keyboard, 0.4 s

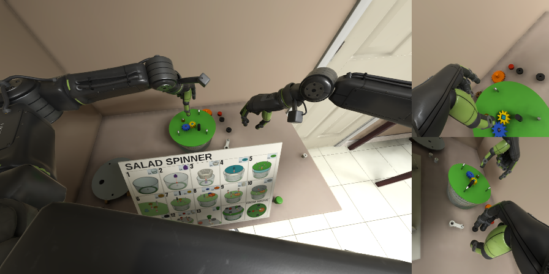R 166 423 339, 0 100 0, -87 0 49, 26, tips 15 26 124, 24 67 126, 7 67 126, -10 40 66, -21 39 59. L -57 415 430, 9 100 -2, -18 0 -98, 51, tips 15 -2 124, 15 -92 126, 6 -44 74, -10 -40 66, -21 -39 59. Base. Head 9 56. Camera 605, 0 83 56, 100 0 0

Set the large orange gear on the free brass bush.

R> x1 L> d22 r1 w51 i1 e14 j2
